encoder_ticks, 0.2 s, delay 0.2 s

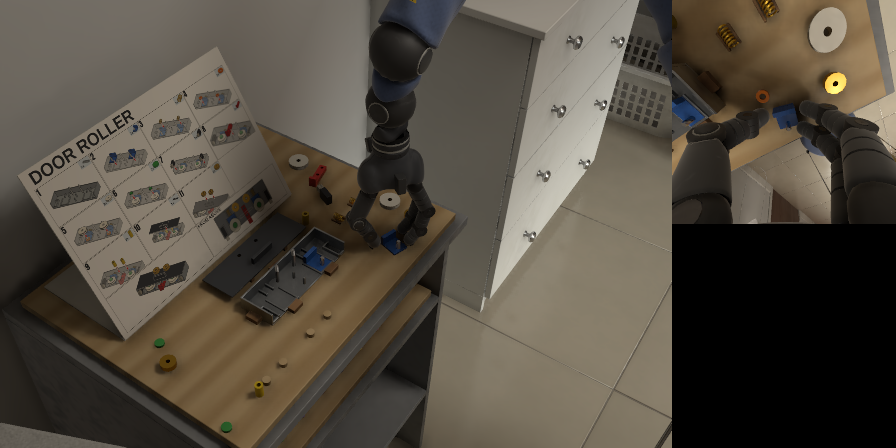R joints 17 130 -61 132 -36 10 -53, 267 -676 42, 0 7 -100, -95 32 2, 38, tips 0 -31 176, 15 29 178, -15 29 178. Torso joints 625. Base. Camera 956 56 1023, -44 -57 -69, -79 61 0
2236,3522,1349,3551,1638,2160,1442,38,0,-31,176,15,29,178,-15,29,178,625,0,0,2048

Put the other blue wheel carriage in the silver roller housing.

2236,3521,1349,3550,1638,2160,1442,21,0,-21,176,15,19,178,-15,23,178,625,0,0,2048
